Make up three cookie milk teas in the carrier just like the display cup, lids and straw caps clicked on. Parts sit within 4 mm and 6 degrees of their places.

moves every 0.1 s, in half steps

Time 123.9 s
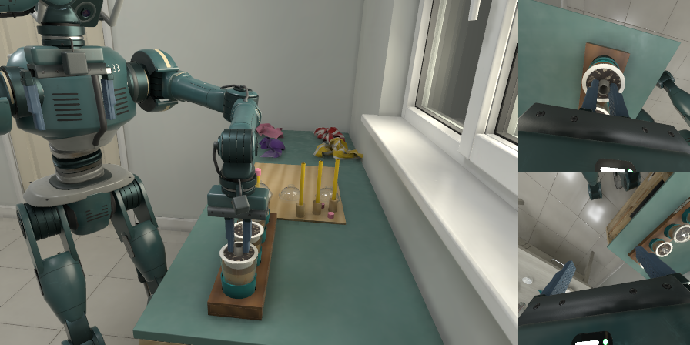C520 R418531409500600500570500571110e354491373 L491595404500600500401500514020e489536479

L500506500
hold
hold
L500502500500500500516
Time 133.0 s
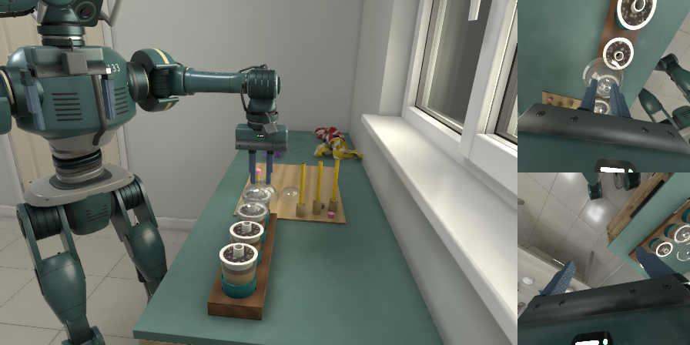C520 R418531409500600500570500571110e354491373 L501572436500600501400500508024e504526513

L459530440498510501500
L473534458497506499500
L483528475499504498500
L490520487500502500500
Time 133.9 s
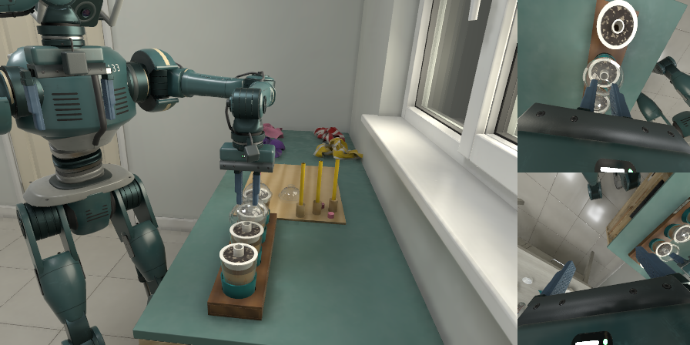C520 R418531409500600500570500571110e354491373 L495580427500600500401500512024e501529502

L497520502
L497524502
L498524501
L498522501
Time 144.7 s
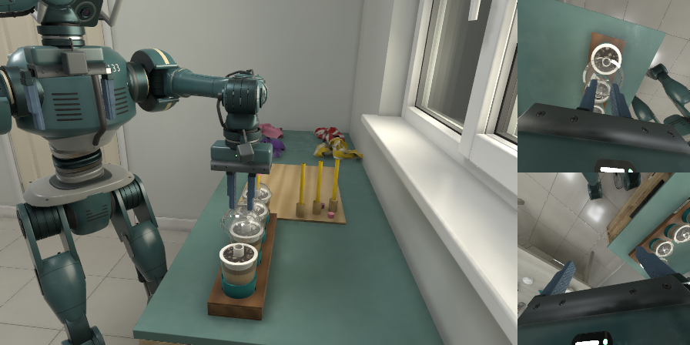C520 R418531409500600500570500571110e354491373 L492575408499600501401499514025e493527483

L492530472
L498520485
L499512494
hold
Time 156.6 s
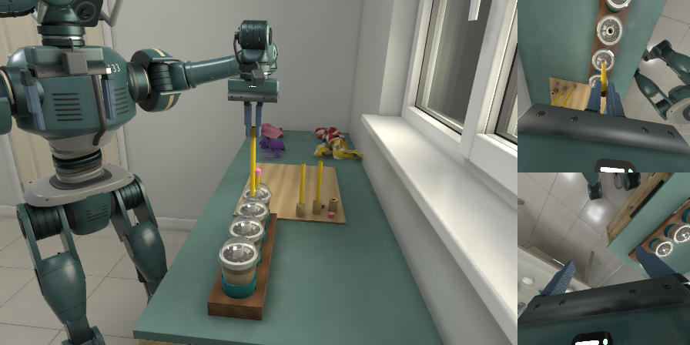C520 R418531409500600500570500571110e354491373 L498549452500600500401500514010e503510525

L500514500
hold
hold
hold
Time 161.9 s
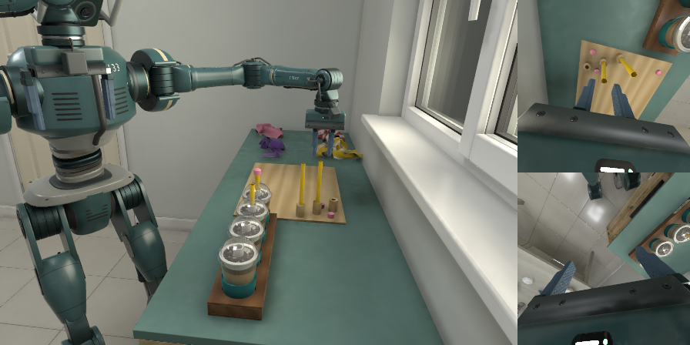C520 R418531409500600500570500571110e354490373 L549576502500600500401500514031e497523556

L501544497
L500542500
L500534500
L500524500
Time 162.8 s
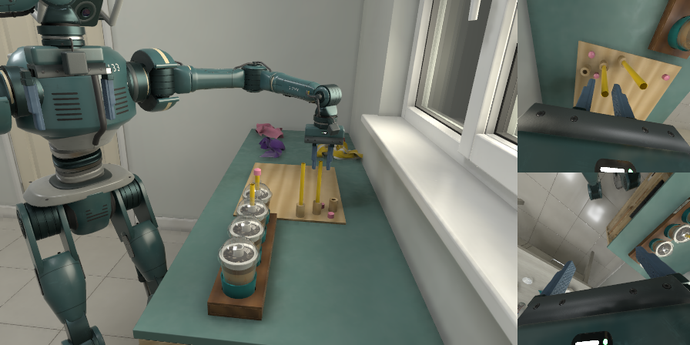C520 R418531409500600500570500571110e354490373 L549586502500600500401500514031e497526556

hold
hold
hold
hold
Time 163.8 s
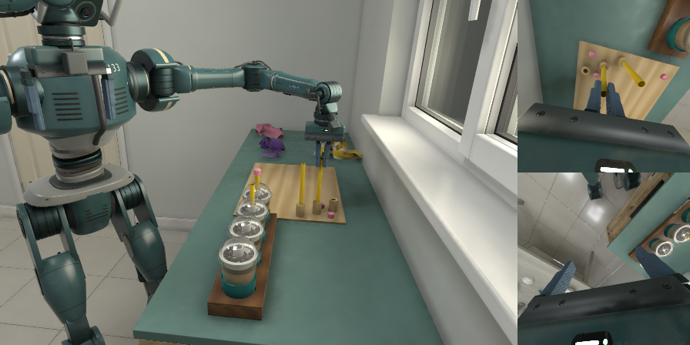C520 R418531409500600500570500571110e354490373 L549583502500600500401500513010e497524556

L496430493
L479428473
L463434450
L451448434500502500500
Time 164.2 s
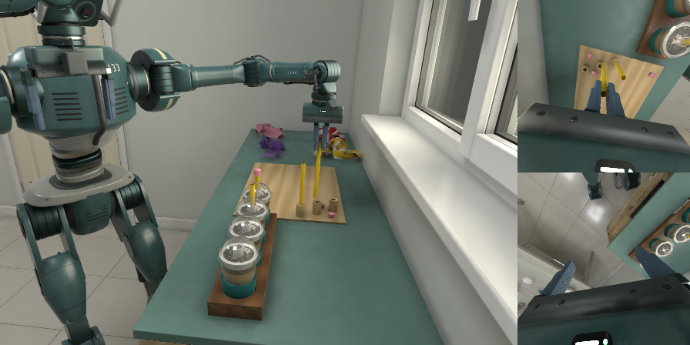C520 R418531409500600500570500571110e354490373 L545568496500600500401500513010e498521554

L446462425
L441466421
L441468421e512478458
L442468423
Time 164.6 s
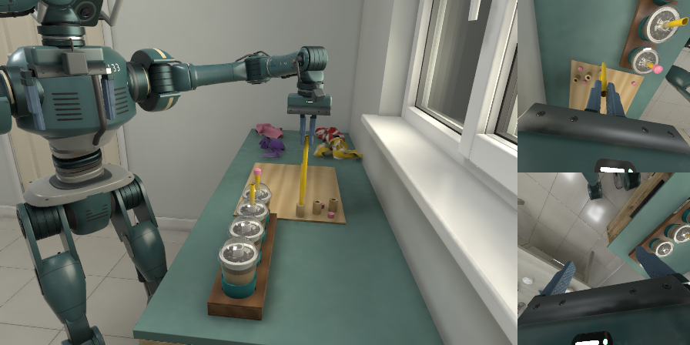C520 R418531409500600500570500571110e354491373 L532560479500600500401500514010e501517546

L442466423
L441466421
L444468422
L441468421500500500500
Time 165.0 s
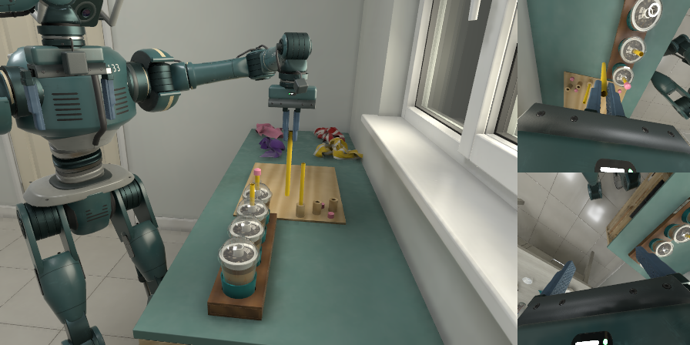C520 R418531409500600500570500571110e354491373 L519552462500600500401500514010e503513534

L442468423
L441472421
L443476420
L444480422e488476426
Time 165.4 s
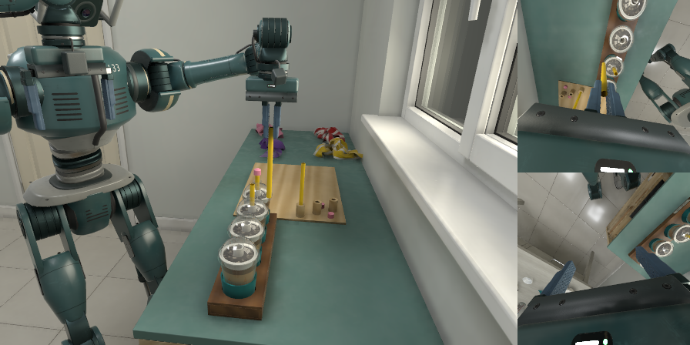C520 R418531409500600500570500571110e354491373 L506546444500600500401500513010e502509517

L447484427
L455490441
L463496454
L476500468
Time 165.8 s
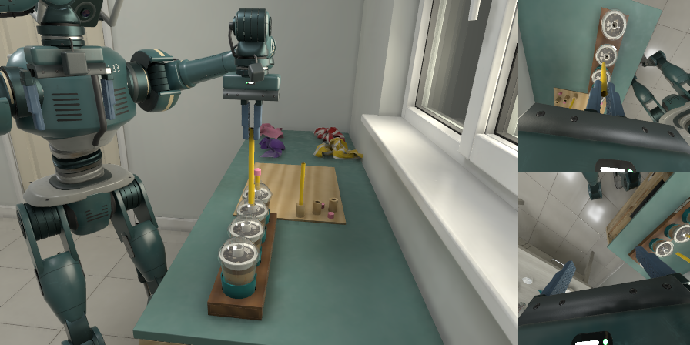C520 R418531409500600500570500571110e354491373 L496544431500600500401500513010e499506504

L485502479
L494500490
L498500497
hold
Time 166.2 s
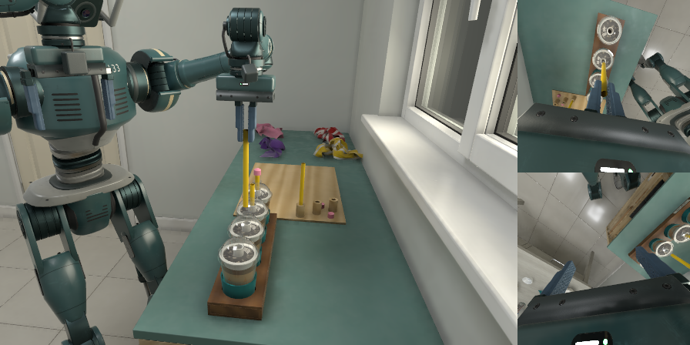C520 R418531409500600500570500571110e354491373 L494544428500600500401500514010e498505501

hold
hold
L503510501
L504520502
L503526501
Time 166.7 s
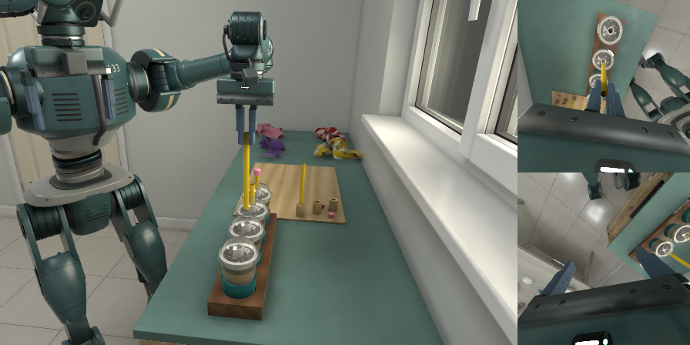C520 R418531409500600500570500571110e354491373 L494546428500600500401500513010e499507502

L500526500
L500520500
L500514500
hold
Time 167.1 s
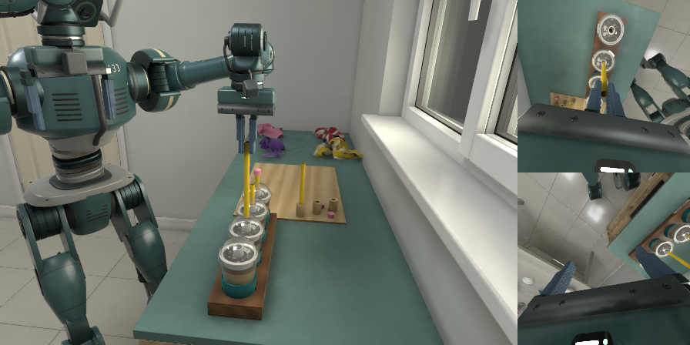C520 R418531409500600500570500571110e354491373 L494551428500600500401500513010e499509502

hold
hold
L500512500
L500528500
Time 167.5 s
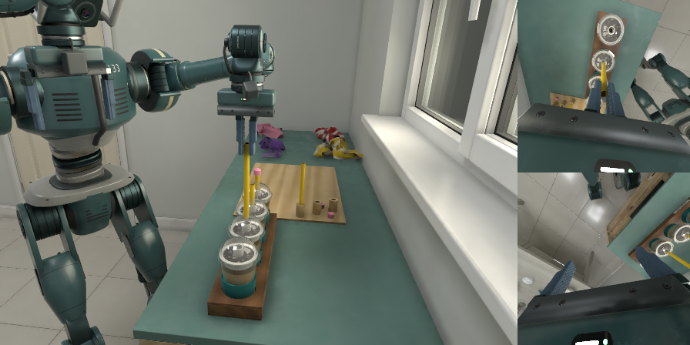C520 R418531409500600500570500571110e354491373 L494552428500600500401500514010e499509502

L500550500
L500568500
L500576500
L500576500
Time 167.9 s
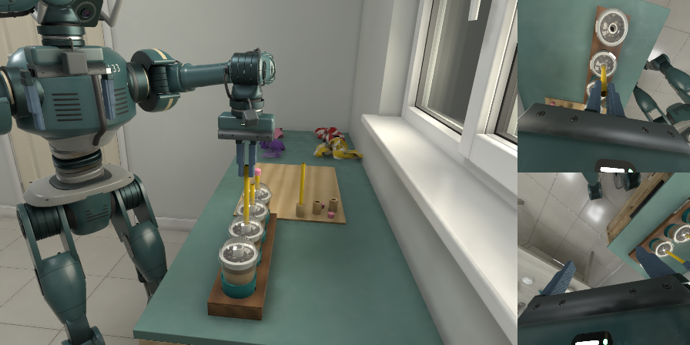C520 R418531409500600500570500571110e354491373 L494565428500600500401500514010e501515503

L500568500
L498556501
L498546501
L500536500
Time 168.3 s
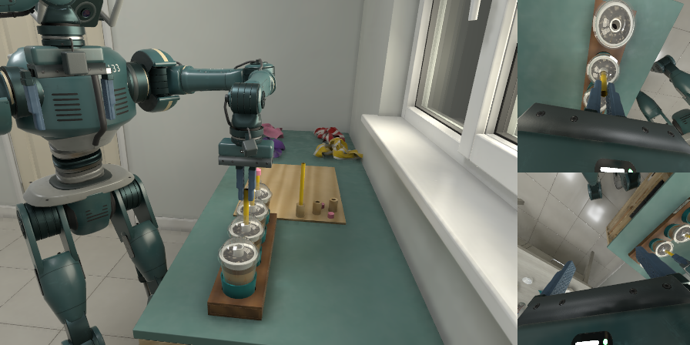C520 R418531409500600500570500571110e354491373 L494578428500600500401500514010e501522503

L500526500e500502500
L500516500
hold
hold
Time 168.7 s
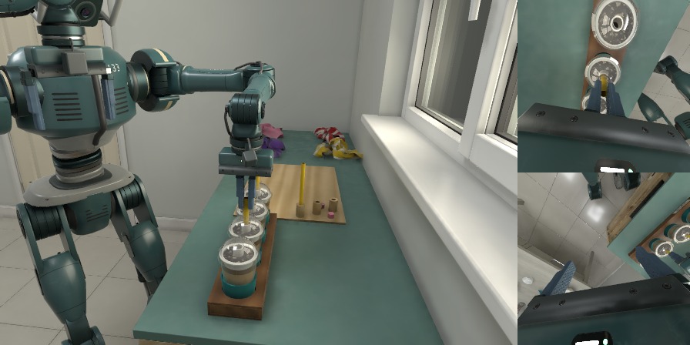C520 R418531409500600500570500571110e354491373 L494582428500600500401500514010e501522503

hold
L501506497
L502512496
L502514499
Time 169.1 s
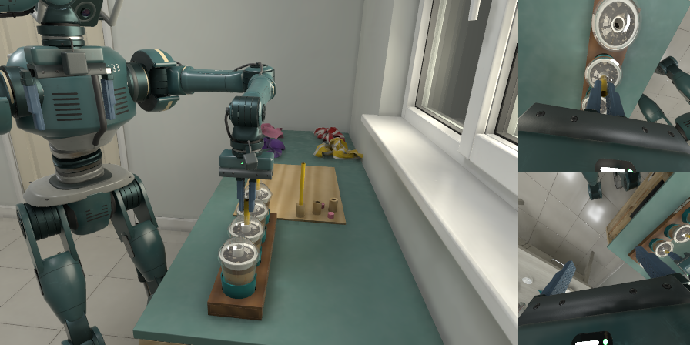C520 R418531409500600500570500571110e354491373 L494584428500600500401500514010e501523503

L500510500500500500517
L500506500
hold
hold
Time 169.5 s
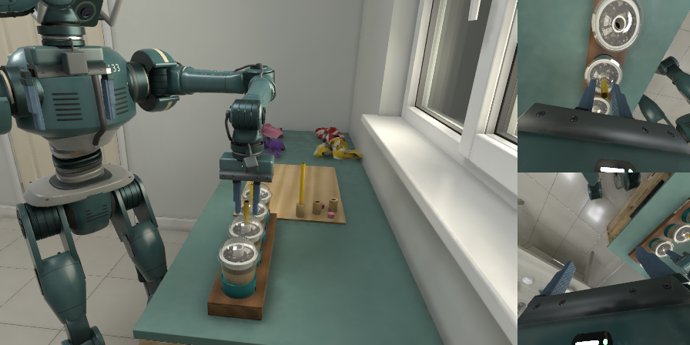C520 R418531409500600500570500571110e354491373 L494585428500600500401500513027e501524502

hold
hold
L500486500
L501470502
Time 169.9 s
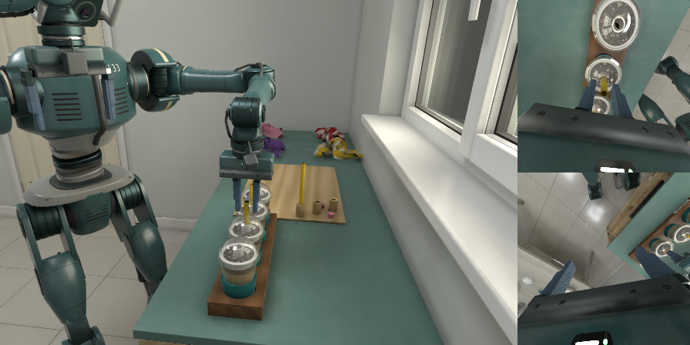C520 R418531409500600500570500571110e354491373 L494583428500600500401500514027e501523502

L506452510
L514442524
L531458551
L546482577500500500504
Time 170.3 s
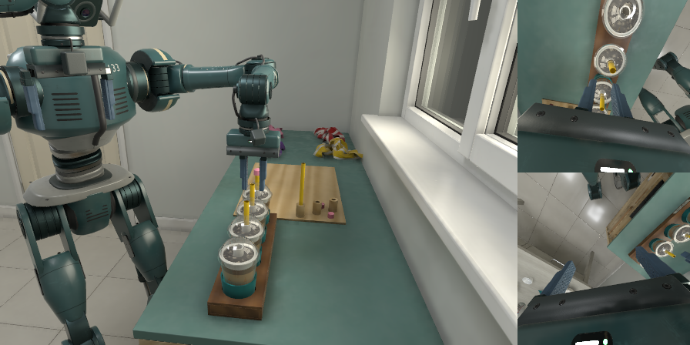C520 R418531409501600500570499571110e354491373 L499573436500600499401500513027e503519509

L554496589
L555500588
L553500587
L554500589
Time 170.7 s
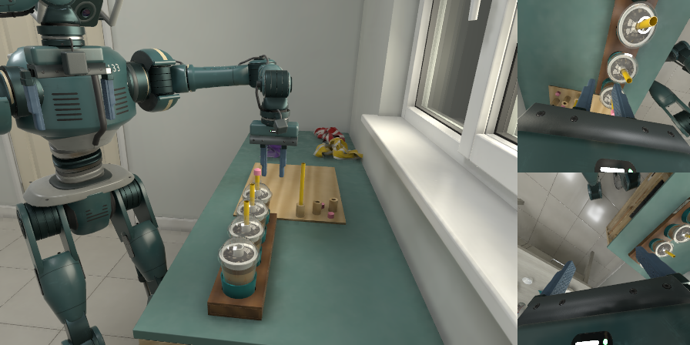C520 R418531409500600500570500571110e354491373 L512573456500600499401500514031e504520529

L554502589
L553502587501500502500
L553500587
L553500587
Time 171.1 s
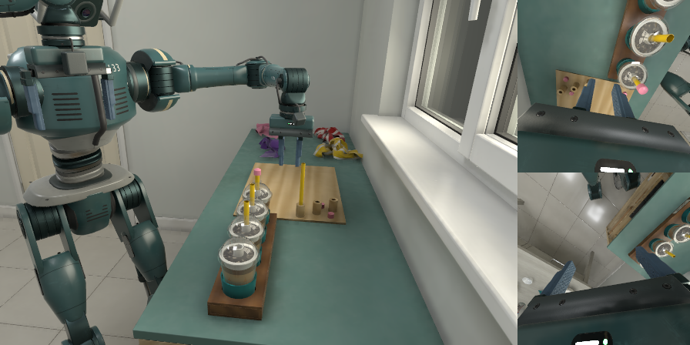C520 R418531409500600500570500571110e354491373 L524573476500600499401500514031e501522546

L552500586e480498556
L548500576
L540500562
L531502551
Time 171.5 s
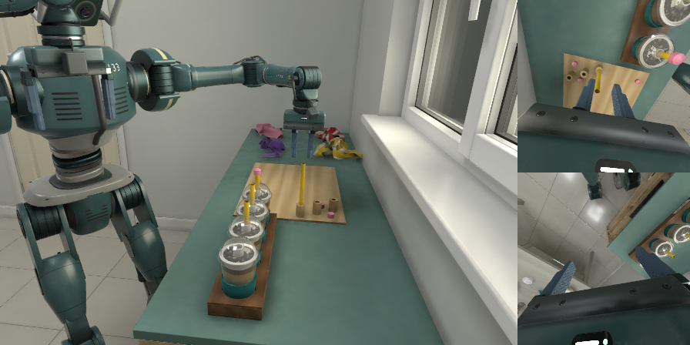C520 R418531409500600500570500571110e353490373 L533573491500600500401500514031e497522556

L522500536
L513500522
L506500510
hold
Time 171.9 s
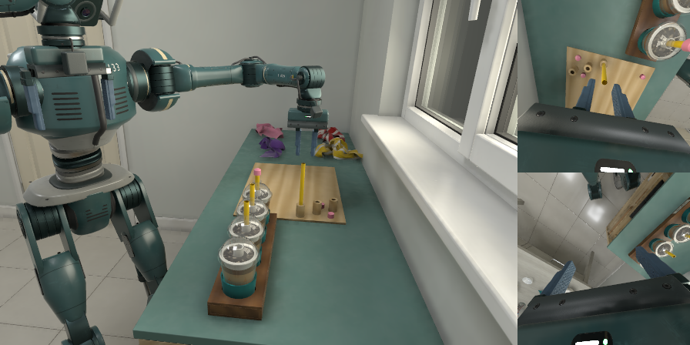C520 R418531409500600500570500571110e354490373 L536573496500600500401500513031e496522559

hold
L499508503
L499520505
L497534507
L497542507
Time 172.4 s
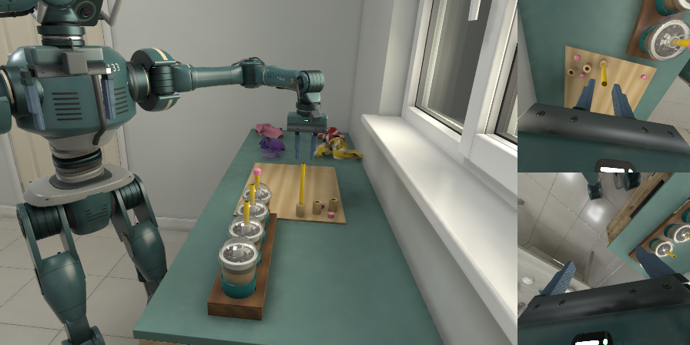C520 R418531409500600500570500571110e354490373 L535578497500600500401500514031e495523560

L500540504
L501534502
L500524500
L500516500
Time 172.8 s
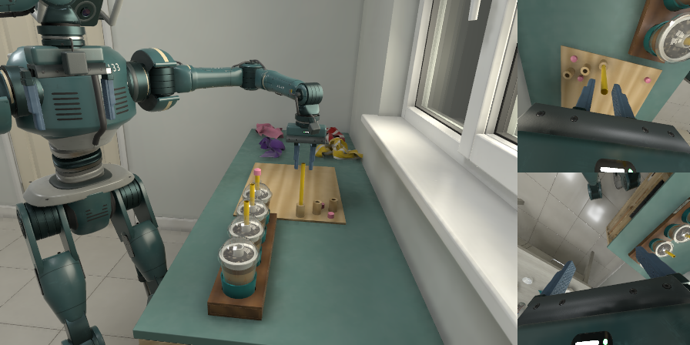C520 R418531409500600500570500571110e354490373 L535585497500600500401500513031e495525561

hold
hold
L500500500500500500468
hold
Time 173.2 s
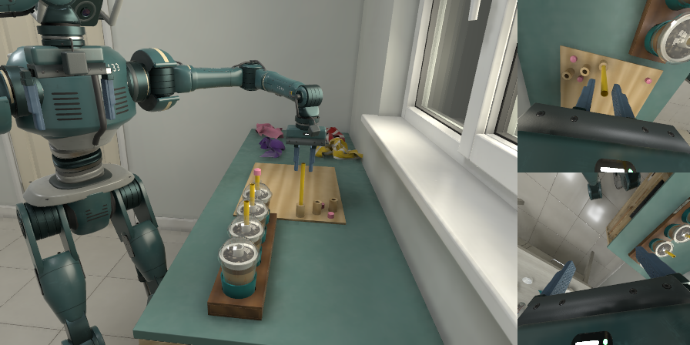C520 R418531409500600500570500571110e354490373 L535586497500600500401500513028e495525560

hold
hold
hold
hold
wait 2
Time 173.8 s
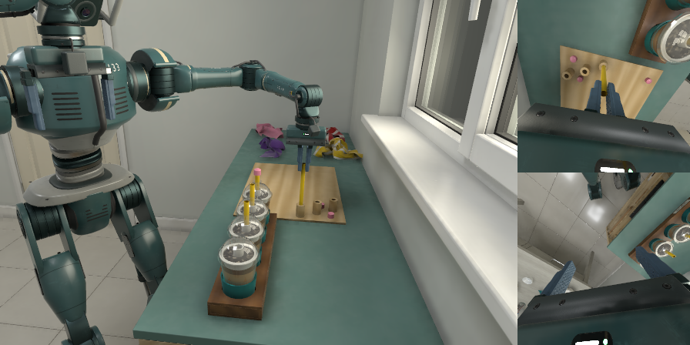C520 R418531409500600500570500571110e354490373 L535586497500600500401500513010e495525560

L500486500
L500470500
L499448498
L496432493
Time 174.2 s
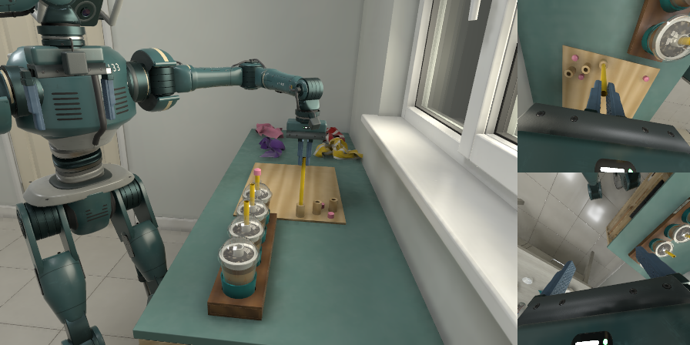C520 R418531409500600500570500571110e354490373 L535579497500600500401500513010e495524561

L487428471
L473434444
L464450424e521476450
L460462414
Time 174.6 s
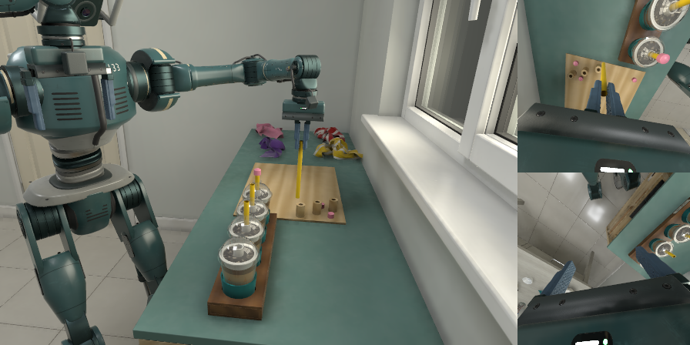C520 R418531409500600500570500571110e354490373 L531566488500600500401500513010e498520554

L459466413
L459468413
L458466411
L459466413
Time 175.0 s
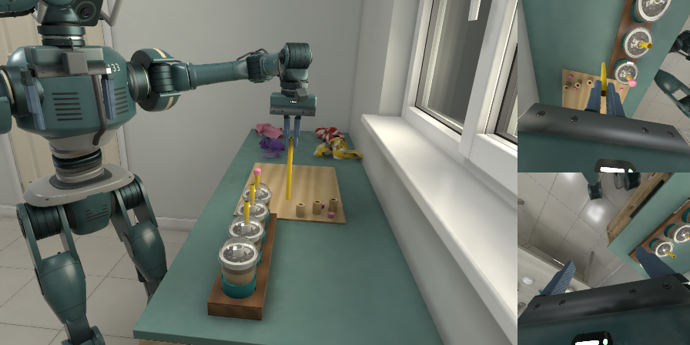C520 R418531409500600500570500571110e354490373 L521558467500600500401500513010e502516538

L459466413
L458468411e501472420
L459468413
L457468414
